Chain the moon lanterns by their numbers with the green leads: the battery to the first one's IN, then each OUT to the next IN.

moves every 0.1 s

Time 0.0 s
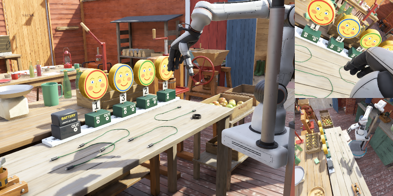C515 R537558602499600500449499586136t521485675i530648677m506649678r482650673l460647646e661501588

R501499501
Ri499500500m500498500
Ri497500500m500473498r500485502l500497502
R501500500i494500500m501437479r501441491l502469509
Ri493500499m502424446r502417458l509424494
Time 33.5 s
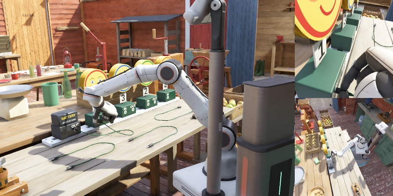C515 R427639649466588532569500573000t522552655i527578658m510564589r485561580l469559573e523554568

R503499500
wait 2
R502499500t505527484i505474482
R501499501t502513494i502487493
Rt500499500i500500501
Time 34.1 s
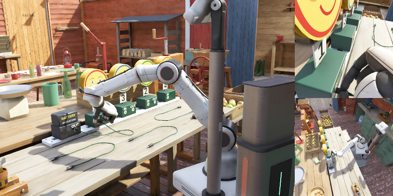C515 R427639649466588532568500573000t522552655i526578658m510564589r485561580l469559573e523555568

Ri500501500
R502500500t500498500i500502500
R503499499t501498500i500503500
R506496495t500496500i499505500
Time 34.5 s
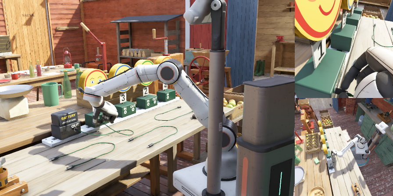C515 R428639649466588532569500573001t523549655i526580658m510564589r485561580l469559573e523554568

R508491489500499500500t501490501i499511499m500498507r500499502l501497504
R508487481500495500500t500486500i498514499m499499508r501497509l500498504
R505485475500491500500t500491499i498511499m499500508r500499507l501498508
R499485470499488500500t501497499m500500508r500499504l501499506
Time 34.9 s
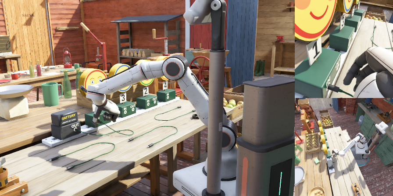C515 R430634642464588530563500578020t523537655i524594657m509563597r486558587l469557578e530549564

R493486466499486500500t501501500m500499507r500500503l500500504
R487489464500483500500m500499505r500500503l500500502
R483491464500482500500m500500503r500500503l501500502
R482493465499481500500r500500503l501500502
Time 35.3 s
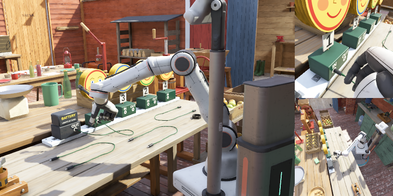C515 R425630627458588521543499590020t524537655i524596657m509562605r486558591l469556583e537543559

R482494465499480500500l501500502
R482495467499481501500r500499502l501499501
R481496467499481501500
R483497469499481500500r500499501
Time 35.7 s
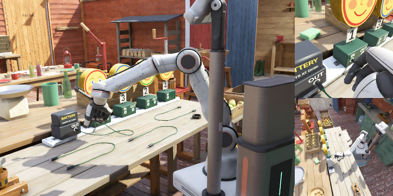C515 R417628611454589508516500599020t524538655i524596657m509562605r486557593l470555584e542541555

R482498469499480501500
R482499470499481501500
R482501469500481501500
R482501469500480501500
